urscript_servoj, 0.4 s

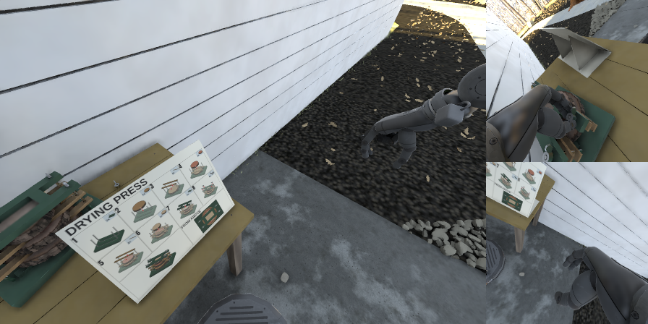R joints 86 79 -72 108 96 -79 -6, 398 -368 337, -17 -12 -98, 80 56 -21, 54, tips 15 12 124, 24 81 126, 6 81 126, -10 40 66, -21 39 60. L joints -24 69 44 58 101 -100 -95, 228 669 196, 0 0 -100, -58 82 0, 9, tips 16 -32 125, 24 -57 125, 7 -55 125, -10 -42 56, -22 -42 51. Torso joints 393. Base. Camera 69 -2 685, 68 -3 -73, -4 -100 0
servoj([1.5006, 1.3827, -1.2508, 1.8833, 1.6802, -1.3801, -0.1019]) # right
rq_move(113) # right
set_thumb([0.015, 0.012, 0.124]) # right
set_index([0.024, 0.081, 0.126]) # right
set_middle([0.006, 0.081, 0.126]) # right
set_ring([-0.010, 0.040, 0.066]) # right
set_little([-0.021, 0.039, 0.060]) # right
servoj([-0.4266, 1.2083, 0.7763, 1.0100, 1.7648, -1.7388, -1.6624]) # left
rq_move(232) # left
set_thumb([0.016, -0.032, 0.125]) # left
set_index([0.024, -0.057, 0.125]) # left
set_middle([0.007, -0.055, 0.125]) # left
set_ring([-0.010, -0.042, 0.056]) # left
set_little([-0.022, -0.042, 0.051]) # left
set_torso([0.393])
set_base([0.000, 0.000, 0.0000])

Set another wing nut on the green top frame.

set_thumb([0.015, 0.013, 0.124]) # right
set_little([-0.021, 0.039, 0.059]) # right
servoj([-0.3751, 1.2527, 0.6721, 0.9423, 1.7977, -1.7836, -1.7947]) # left
rq_move(255) # left
set_thumb([0.016, -0.048, 0.120]) # left
set_index([0.023, -0.052, 0.123]) # left
set_middle([0.006, -0.046, 0.121]) # left
set_ring([-0.010, -0.043, 0.056]) # left
set_little([-0.021, -0.041, 0.051]) # left
